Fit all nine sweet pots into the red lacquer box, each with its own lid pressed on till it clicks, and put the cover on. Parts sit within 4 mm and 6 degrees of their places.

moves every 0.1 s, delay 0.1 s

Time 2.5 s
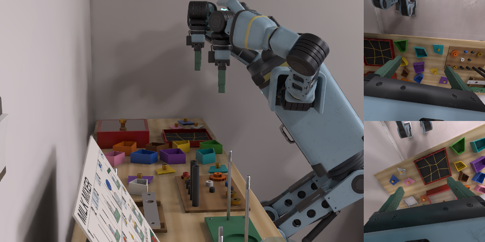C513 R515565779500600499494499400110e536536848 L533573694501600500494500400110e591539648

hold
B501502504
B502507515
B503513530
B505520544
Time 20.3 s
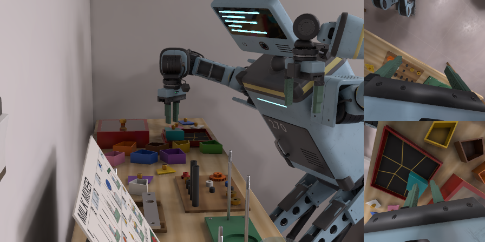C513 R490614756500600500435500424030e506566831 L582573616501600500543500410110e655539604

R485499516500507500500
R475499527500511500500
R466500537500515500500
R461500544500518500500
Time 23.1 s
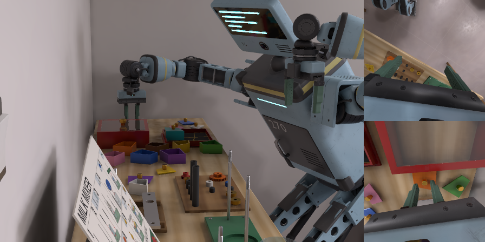C513 R450626800500600500403500475030e513575842 L582573616501600500543500410110e655539604

R500515501e501501500
R500512500e500500499
R500508499
R500506499
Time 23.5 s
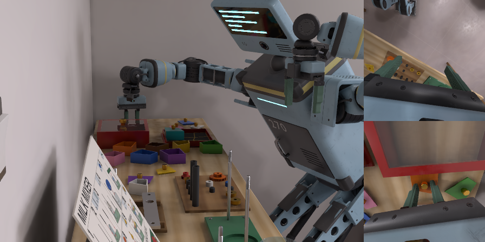C513 R450631800500600500403500475030e514576842 L582573616501600500543500410110e655539604

R500504500
hold
hold
R500500500499500500470
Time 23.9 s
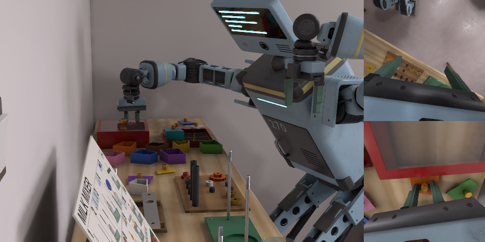C513 R450632800500600500403500475030e514576842 L582573616501600500543500410110e655539604

hold
R500500500500500500500
hold
hold
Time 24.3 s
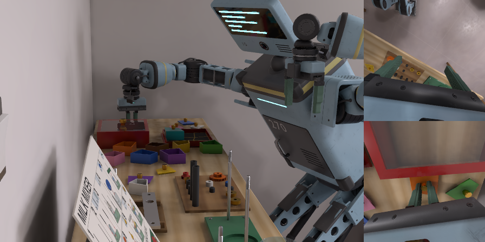C513 R450632800500600500403500475015e514576842 L582573616501600500543500410110e655539604

hold
R500495500
R500489500
R500476500
R500463500
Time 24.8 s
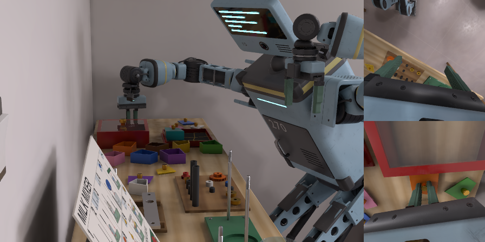C513 R450624800500600500403500475015e514575842 L582573616501600500543500410110e655539604

R500456498500499500500
R499456492500496500500e493484491
R498464478501489499500
R497475462501481500500
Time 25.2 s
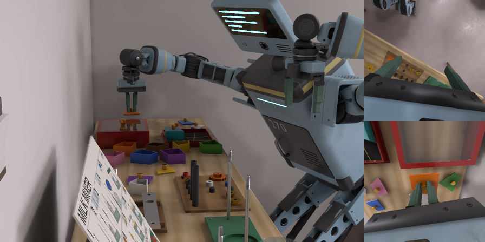C513 R450609795500600500405500468015e511569838 L582572617501600500543500410110e655539604

R496488446500474500500
R495496436500468500500
R495500431500466500500e474487458
R495500429499465500500
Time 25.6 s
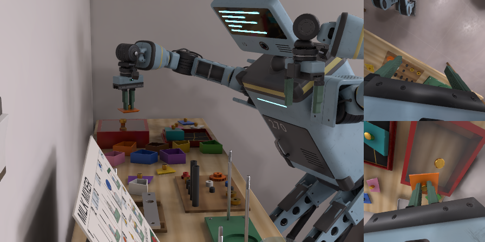C513 R449605765500600500433500425015e501564823 L582573616501600500543500410110e655539604

R495500430499465500500
R495502431500466500500
R495506432500466500500
R496510436500468500500
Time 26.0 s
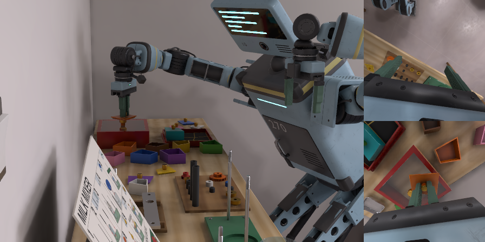C513 R448607736501600500479501402015e493563800 L582573616501600500543500410110e655539604

R497513449499475500500
R497513465499482501500e496503471
R498509482499490501500
R499503494
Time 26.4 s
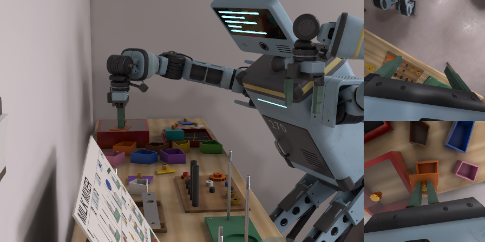C513 R447611723500600500501500400015e491564785 L582573616501600500543500410110e655539604

R500500499500500500500
hold
hold
hold
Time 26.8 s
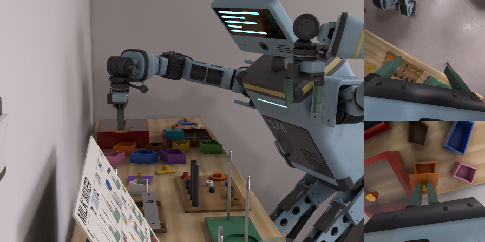C513 R447611722500600500502500400015e491564785 L582573616501600500543500410110e655539604

hold
R504509499
R508518497
R510523496500501500500
R509521495
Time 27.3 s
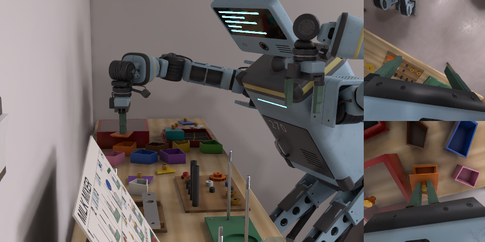C513 R450619721500600500501500400015e490567786 L582573616501600500543500410110e655539604

R506516497
R502511499
R500508500
R500506500
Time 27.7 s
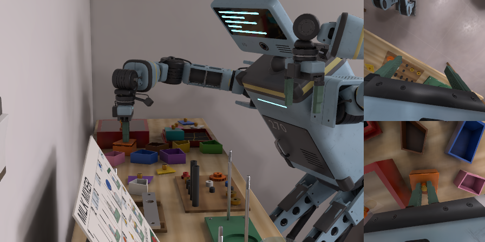C513 R451624720500600500501500400015e490569787 L582573616501600500543500410110e655539604

R500506500
R500507501
R500511501
R500514501
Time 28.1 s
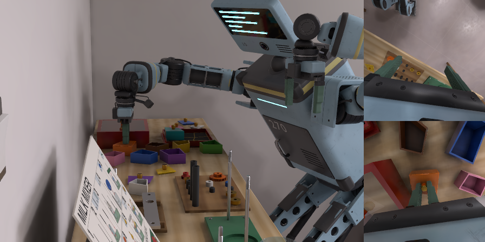C513 R451624720499600499501499400015e490570787 L583572616500600500543500410110e655539604

R500517501
R500518501
hold
hold
R500511501
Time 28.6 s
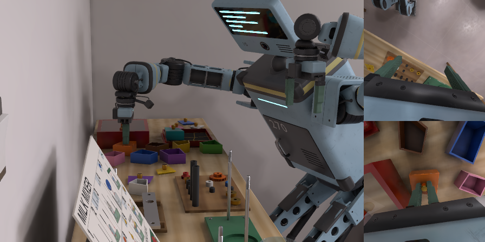C513 R451624720499600499501499400015e490570787 L583572617500600500543500410110e655539604

R500504500
R500498500
R500490500
R500476500
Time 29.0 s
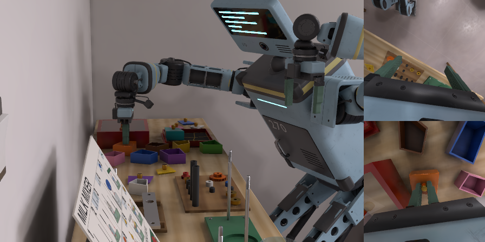C513 R451623720500600500501500400015e490570787 L582573616501600500543500410110e655539604

R501465500e503481497
R502461501500503500500
R504463502500508500500
R509474505500518500500
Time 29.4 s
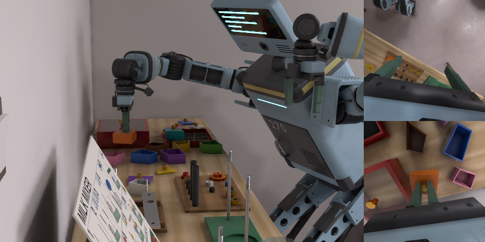C513 R452609721500600500497500400015e491562786 L582572616501600500543500410110e655539604

R514486509500528500500
R518495512500535500500
R521498513500540499500
R522500514500542499500e506494523
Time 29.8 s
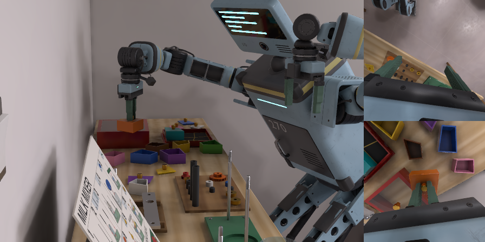C513 R459604726500600500448500414015e493559794 L582573616501600500543500410110e655539604

R522500514500542500500e506493521
R522500513500542500500e507494521
R522501513500543499500e507495519
R521499513500543500500
